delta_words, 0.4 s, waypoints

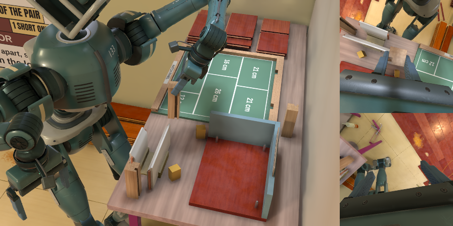R -288 772 610, 0 100 0, -65 0 -76, 110. L 22 770 1036, -48 88 7, 14 0 99, 35. Base. Camera 1012, 0 65 76, 100 0 0

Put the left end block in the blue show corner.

R right 0 tipaway 0 L right 42 down 7 near 29 ccw 30 close 35
